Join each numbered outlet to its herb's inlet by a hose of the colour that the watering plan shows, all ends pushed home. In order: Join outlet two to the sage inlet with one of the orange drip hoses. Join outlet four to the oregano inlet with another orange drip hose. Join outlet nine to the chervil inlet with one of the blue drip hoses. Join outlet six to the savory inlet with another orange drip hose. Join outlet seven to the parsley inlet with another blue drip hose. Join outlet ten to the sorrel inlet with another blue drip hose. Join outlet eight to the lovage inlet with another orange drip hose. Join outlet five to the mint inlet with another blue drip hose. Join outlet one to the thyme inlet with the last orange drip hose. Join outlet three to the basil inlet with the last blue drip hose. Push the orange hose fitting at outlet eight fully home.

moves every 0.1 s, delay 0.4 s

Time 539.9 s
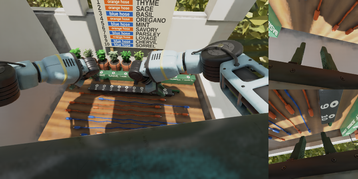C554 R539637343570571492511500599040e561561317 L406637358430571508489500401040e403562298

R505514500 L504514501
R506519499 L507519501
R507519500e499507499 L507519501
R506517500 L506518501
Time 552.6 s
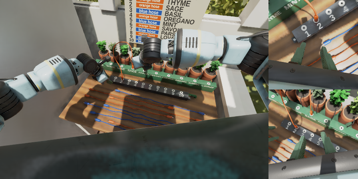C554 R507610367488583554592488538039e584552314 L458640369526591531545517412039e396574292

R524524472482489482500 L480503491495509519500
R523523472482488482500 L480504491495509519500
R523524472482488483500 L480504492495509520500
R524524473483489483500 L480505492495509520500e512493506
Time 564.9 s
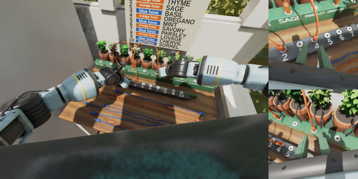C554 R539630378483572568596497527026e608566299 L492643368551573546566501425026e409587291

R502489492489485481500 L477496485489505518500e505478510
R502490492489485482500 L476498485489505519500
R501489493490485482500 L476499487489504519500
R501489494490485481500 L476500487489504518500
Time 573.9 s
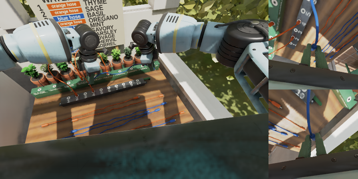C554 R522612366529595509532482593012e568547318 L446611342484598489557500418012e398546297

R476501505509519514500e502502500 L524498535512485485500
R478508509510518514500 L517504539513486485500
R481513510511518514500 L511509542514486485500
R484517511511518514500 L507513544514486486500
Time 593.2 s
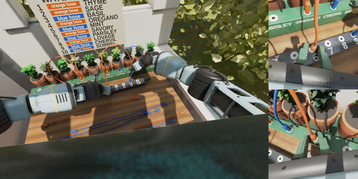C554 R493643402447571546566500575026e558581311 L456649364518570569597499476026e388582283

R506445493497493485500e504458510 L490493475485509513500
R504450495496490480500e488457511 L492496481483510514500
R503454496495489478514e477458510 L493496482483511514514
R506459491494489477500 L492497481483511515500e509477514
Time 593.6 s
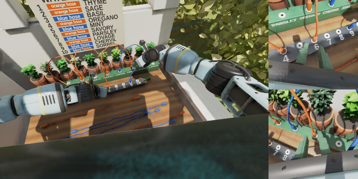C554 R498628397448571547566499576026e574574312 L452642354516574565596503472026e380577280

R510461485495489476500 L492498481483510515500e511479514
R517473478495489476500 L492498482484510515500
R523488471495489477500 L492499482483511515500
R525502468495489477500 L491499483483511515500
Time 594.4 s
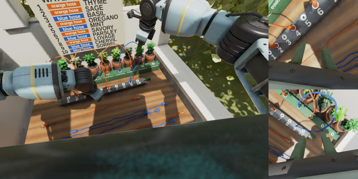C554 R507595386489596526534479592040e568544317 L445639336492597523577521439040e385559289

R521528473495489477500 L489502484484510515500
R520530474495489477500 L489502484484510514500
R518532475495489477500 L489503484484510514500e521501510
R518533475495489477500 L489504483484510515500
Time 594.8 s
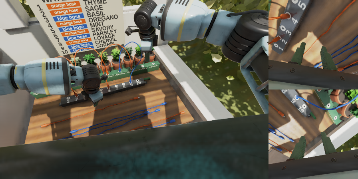C554 R517601372518597519511479597040e569543317 L440639329473596503562520424040e392557293

R519534475495490478500 L488504482485510515500
R522537472496492482500 L483506475486509512500
R524541469497494487500e500519499 L476508467489507510500
R524542468498496493500 L473510462494504506500
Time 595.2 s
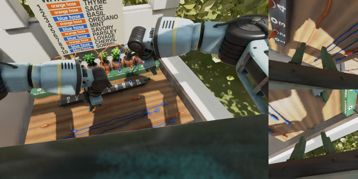C554 R525614361547587517488487598040e566546318 L435641322452587487545512412040e400557297

R522540470 L473511461
R520534474 L477509466
R515526480500501500500 L482506475
R509515489 L490503485
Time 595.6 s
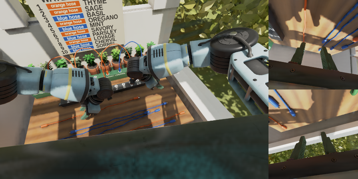C554 R535630348566572519474499596040e563554318 L427643311434572479531501405040e404560298

R503506496 L496502494
hold
hold
R500510501500499500484 L499509502499500500481e505503502
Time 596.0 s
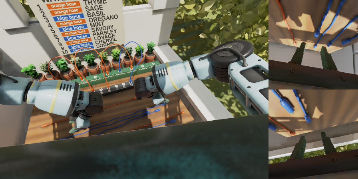C554 R543645337568571520472500596040e568562316 L417647297433571479530500405040e394562294

R500520502500498500500 L498518503
R500523502 L499521502500500500500
R499519502 L500518502
R500515500 L500515501
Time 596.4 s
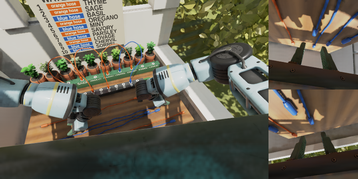C554 R544646336568571519473500596040e569563316 L416647296433571479530500405040e392562293

R500512499 L499512500
R500508500 L500508500
R500505500 L500506500
hold
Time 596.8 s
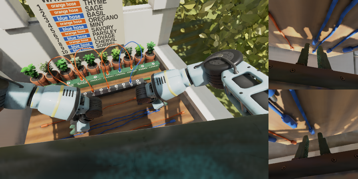C554 R544655337568571521471500596024e566568315 L416655297433571478530500405021e395567293

L500506500
R500503501500500500476 L500506500501500499479
hold
hold
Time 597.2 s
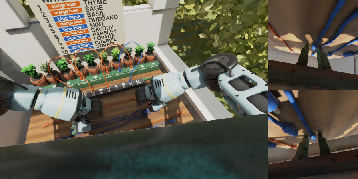C553 R544659337568571521471500596024e565571315 L415658297432570478530499405021e396569294

hold
hold
hold
hold
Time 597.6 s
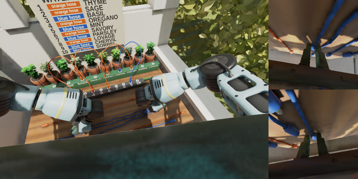C553 R544658337568570520471500596013e565571315 L416659297432570478530499405013e397569294

R498487507e502487503 L497489505
R497470512e505476506 L496473510
R495451516e507467506 L496454516
R492445516e504466504 L496446516
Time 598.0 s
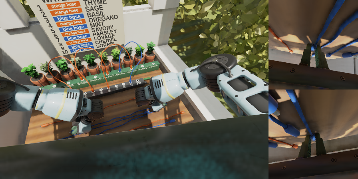C553 R544658337568570520471501596013e565571315 L416659297432570478530500405012e397569294

R484442518e495466504 L499443523
R475446519500500501500e487470503 L503446529500500500500
R463455519500503506500 L508453537503497495500
R456461518502507513500 L513458542508495490500
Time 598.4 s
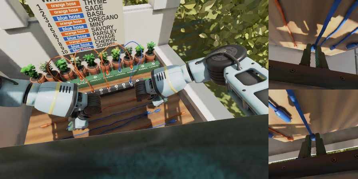C554 R543647340567571521471500596013e567562316 L415648300433571479530500405012e393561293

R457472514501511519500 L514469540510492485500
R460478512500513523500 L514476536511490481500e489485492
R461481512499514523500 L514479534511489479500
R461481512498514523500 L514479534510489478500
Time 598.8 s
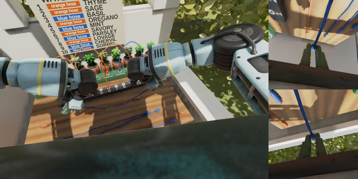C554 R532623349565574520473498596013e563549318 L416624313435573480531501405012e391547293

R461481511497515522500 L513480534508488478500
R462481511497516521500e490498500 L513481534508487478500
R461483511497517521500e488498499 L513483535508486479500
R461484512498518521500e489501499 L512486537508485480500
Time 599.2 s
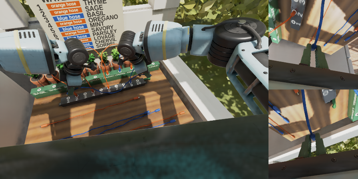C554 R514612355542590511493492599013e559547318 L422612329460590484545505411012e387540291

R460489512500518521500e491504499 L510491539510485481500
R460498511501518520500e494509500 L508499540511485482500
R463508510503518520500 L505504539513484483500
R467519508505517520500 L503512537514484484500
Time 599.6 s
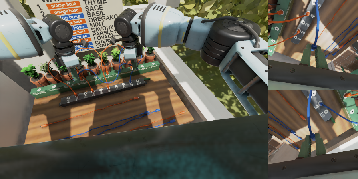C554 R497604360512599500519497598013e555546318 L428604344493599490562497422012e384540289

R474528506507517520500 L501517535516484485500e491519493
R480535505508517520500 L500524533517485486500e490521491
R485542504511514520500 L499532529520488489500
R488547503515511518500 L499541524522491493500
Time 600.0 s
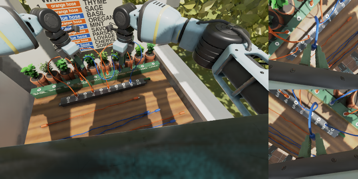C554 R480603365483598503544505589013e552550318 L432602361521597507577488437012e384545289

R491550501518506515500 L499546518522494499500
R493551499519502510500 L500549512520498503500
R496545498514500506500e502532489 L501544507514500503500
R498534499508500503500 L501534503507501502500
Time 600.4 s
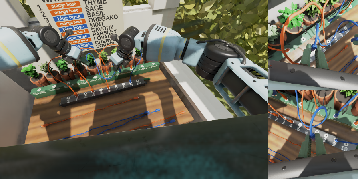C554 R471617368459588522563510577013e559563317 L432612375536586536586485451012e380555286

R499519499 L501519501503500502500
L501509499501500501500
hold
hold
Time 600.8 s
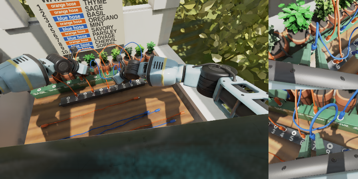C554 R467638369447573544566502575012e564578312 L432630382534573560588498453012e380567283

hold
R500501500
R500501500
R500501500
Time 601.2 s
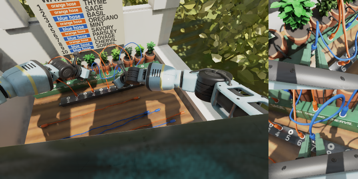C554 R467642369447571546566500575012e563582311 L432635382533571562588500453012e381569283

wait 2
R500501501
R500503500 L500502500
R501505500 L500504500
R501506500 L500506500e501500502
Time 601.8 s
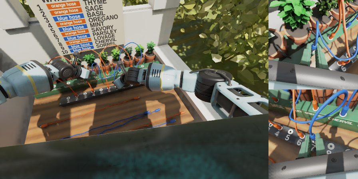C554 R467643369447571546566500575012e563582311 L432635382533571562588500452012e381569283

R500505500501500499500 L500505500e501499502
R500506500 L500505500
R500505500 L500505500
R500506500 L501507500
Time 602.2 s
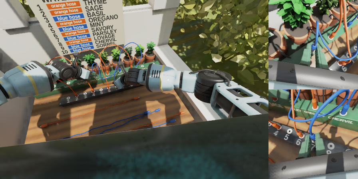C554 R468644369447571546566500575012e563582311 L432637382533571562588500452012e381570283

R500506500 L501506500
R500506500 L500505500
R500506500 L500505500
R501506500 L500507500
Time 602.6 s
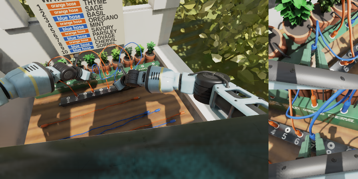C554 R468647368448571547566499575012e562584310 L432639382533571562588500452012e382570284

R501507500 L500508500
R500509500 L500510500
R500510501 L500511500
R500510501 L500512500499500500500
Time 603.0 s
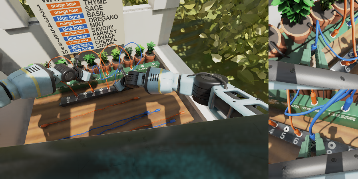C553 R467649369448571547566499575012e561585310 L432640382533571562588500452012e382571284

R500510501 L500511500
hold
R500506501 L500507500
R500503501 L500505500
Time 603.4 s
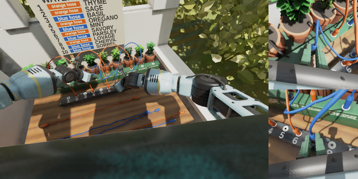C553 R467650369447570548566499575012e561586310 L432642383534570563588500453012e383572284

R500501501 L500503500
R500499501 L500501500
R500498501 L500500500
hold
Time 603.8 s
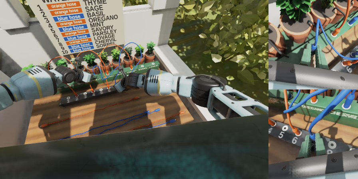C553 R467651369447570548566499575012e561587309 L432642382534570563588500453012e383573284

hold
R500498500500500500515 L500500500500500500514
R500498500500500500513
hold
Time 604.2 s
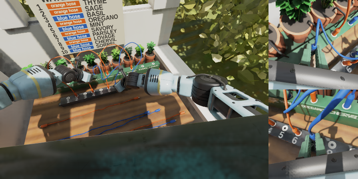C554 R468650368448571547566499575012e561586309 L432642381534571562588500452012e383572283

hold
R505497496 L498495496499501502500
R513487489 L495483489497502504500
R524481481499499497500e532487502 L494468486494503507500
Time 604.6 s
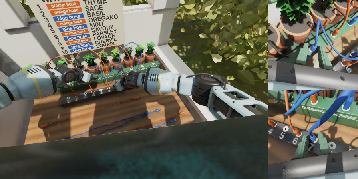C554 R467649369448571547566499575025e561585309 L432642382534571562588500452026e383572284

R533481472498496491500e535478504 L495455486490506511500
R535486471497493485500e528472506 L497446489487508515500
R531493474495490480500 L499444491485508516500
R526496477494489478500 L501443489485509517500e514457515
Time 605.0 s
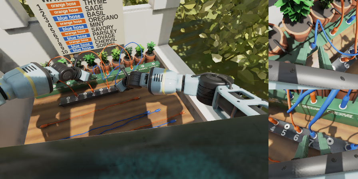C554 R471646365448572547566499575025e565585309 L431637379532574559587502451026e380570282

R525497479494489477500 L500443484485509517500e515457512
R525498479494489476514 L499455470484509518514e511463506
R525498479494489476500 L498477453484509518500e503473499
R526500480494489476500 L497499442484509519500e497483495
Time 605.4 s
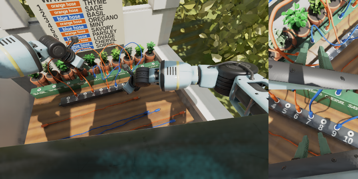C554 R485640354462584538556489582025e576574312 L429614375519589542580511441026e379554285

R526501481494489476500 L496513439484509519500e498491497
R526502481494489476500 L496523440483509518500e501497500
R526502482494489477500 L496528442483509518500e504501504
R527503482494489477500 L497531444484509519500e509505508
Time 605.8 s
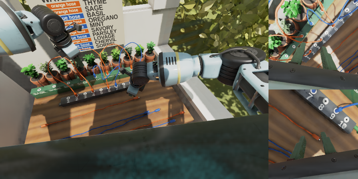C554 R495639345487596526536480591039e574564315 L428599359498598521567517428040e382538287

R528505482494489476500 L497533445484510519500e512509511
R527503484495489476500 L497531446484509518500e516511512
R527506483495490477500 L497534446484509518500e519517515
R527505483495490477500 L498533448485509517500e521521515
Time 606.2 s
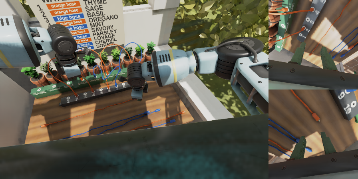C554 R507639337517597517514480597039e569558317 L426609334472596501552515416040e382536286

R528506482494489477500 L498533448486508516500e522526515
R532506480495490479500 L497531448489506513500e518527510
R541508475496492483500 L497533448493504508500e511529505
R545507472498495488500 L497531450496502504500e505528501
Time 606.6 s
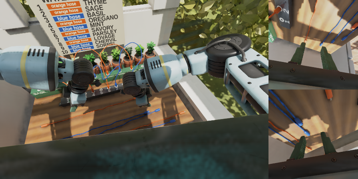C554 R518641330546588515493487599039e562557317 L425623311447583487536508407040e389541291

R546509471 L497530452e502528498
R541508475 L498525459
R532505481 L499519469
R520504487 L499513480
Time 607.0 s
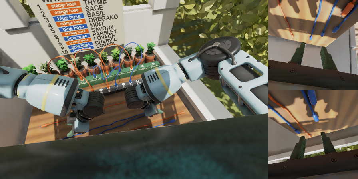C554 R534644320567573517477499597039e559559317 L423637288432571481527501404040e396553296

L499506491
R501500499
L500500500500500500500
hold
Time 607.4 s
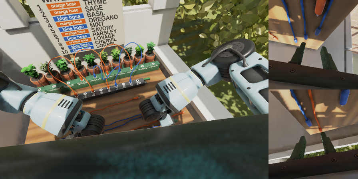C554 R549647310568571517476499597039e569560316 L422647272432571481527500404040e396563295

hold
R500509501500498500482 L500507502500500500483
R500518501500496500500 L500515503
R500521500 L500519502
R500518501500499500500 L500518502
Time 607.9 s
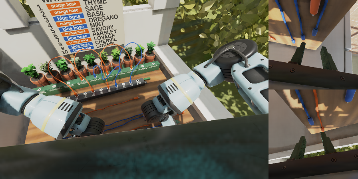C554 R551647309569571517477500597039e571560316 L422648271432571481527500404040e396565294

R500515500 L500515501
R500512500 L500512500
R500509500 L500508500
R500505500 L500506500
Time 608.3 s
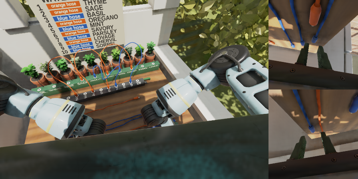C554 R551654309568571519473500596034e570564316 L422654272432571480527500404023e398568294

R500502500
hold
R500502500500500500479 L500501500500500500477
hold
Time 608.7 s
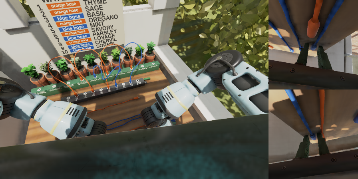C554 R551658309568571519473500596021e568568315 L422658272432571481527500404023e399572294

hold
hold
hold
hold
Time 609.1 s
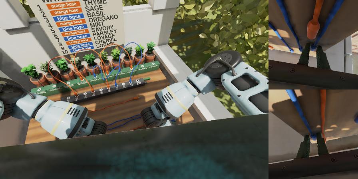C553 R551658309569570519473500596013e568569315 L422659272432570481527500404013e399572294

R498487506 L498488505
R497471511 L497473509
R496456514e508465505 L496459513e489466503
R495449516e507460504 L497452515e489461502
R493445523e507459502 L501448520e491460501
